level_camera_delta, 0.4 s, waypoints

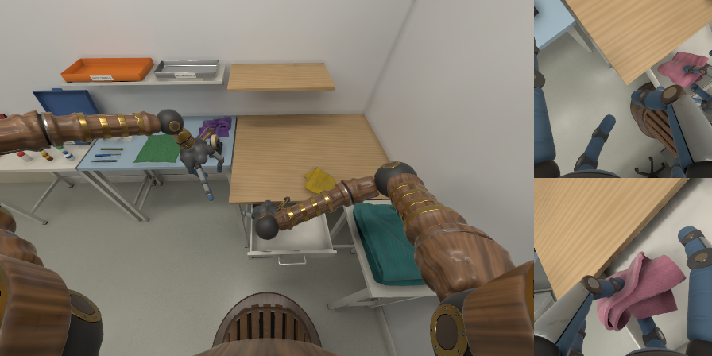R 6 839 443, 2 79 61, -2 61 -79, 8, tips 0 -10 178, 116 0 177, 0 18 179, -115 0 177. L -242 670 549, 26 97 5, 94 -26 20, 44, tips 0 32 179, 146 0 158, 0 -32 179, -146 0 157. Base. Head 0 52. Camera 1659, 0 79 61, 100 0 0

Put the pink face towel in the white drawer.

R500502506500500500492t500527480i499500499m500459471r499500500 L500500500500500500501t500500500i501500500m500500500r501500500 E500500
